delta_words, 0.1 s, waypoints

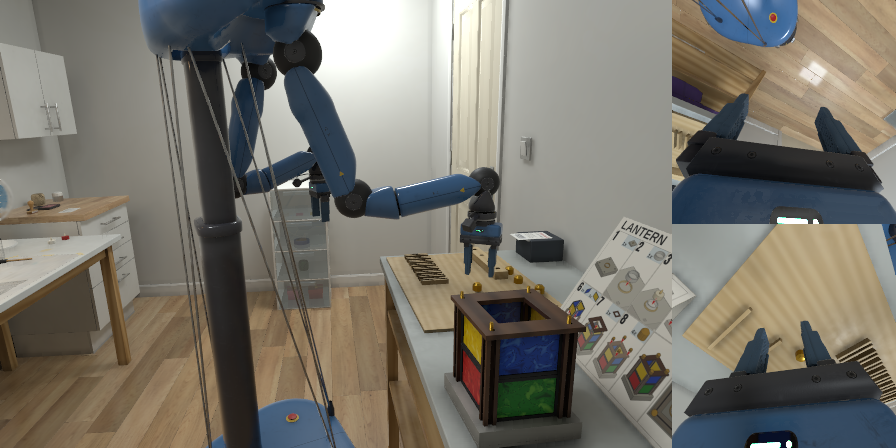R 347 406 1085, -3 100 -5, -90 0 44, 46. L -73 364 1611, 0 100 0, -36 0 93, 94. Base. Camera 512, -1 24 97, 100 5 0

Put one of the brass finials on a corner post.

R right 18 down 28 away 83 tipaway 2 cw 10 tipright 2 L right 0 B500500500
